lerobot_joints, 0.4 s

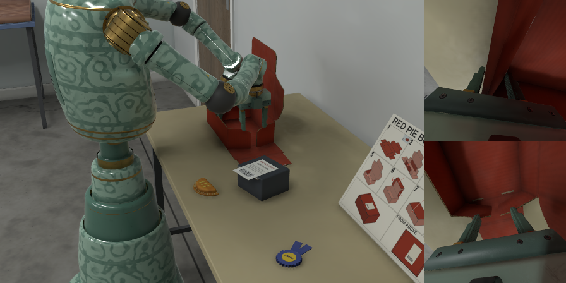R joints 52 18 -63 83 86 -114 3, 473 -90 871, 2 1 -100, 100 -2 2, 65. L joints 80 22 -119 70 126 -81 67, 426 180 814, -34 3 -94, -1 -100 -3, 45. Torso joints 392. Base. Camera -166 -1721 1638, 26 87 -43, 95 -30 -2
{"right_j1.pos": 52.3, "right_j2.pos": 17.8, "right_j3.pos": -63.2, "right_j4.pos": 83.2, "right_j5.pos": 86.2, "right_j6.pos": -114.2, "right_j7.pos": 2.7, "right_grip.pos": 59, "left_j1.pos": 79.7, "left_j2.pos": 22.4, "left_j3.pos": -118.6, "left_j4.pos": 69.8, "left_j5.pos": 126.3, "left_j6.pos": -80.5, "left_j7.pos": 66.7, "left_grip.pos": 41, "t1.pos": 391.8, "forward.pos": 0.0, "left.pos": 0.0, "turn_left.pos": 0.0}

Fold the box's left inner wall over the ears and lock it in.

{"right_j1.pos": 51.5, "right_j2.pos": 17.0, "right_j3.pos": -63.3, "right_j4.pos": 80.9, "right_j5.pos": 84.7, "right_j6.pos": -112.5, "right_j7.pos": 0.7, "right_grip.pos": 61, "left_j1.pos": 80.3, "left_j2.pos": 22.9, "left_j3.pos": -119.0, "left_j4.pos": 67.5, "left_j5.pos": 127.3, "left_j6.pos": -83.8, "left_j7.pos": 65.4, "left_grip.pos": 41, "t1.pos": 391.1, "forward.pos": 0.0, "left.pos": -0.1, "turn_left.pos": 0.0}
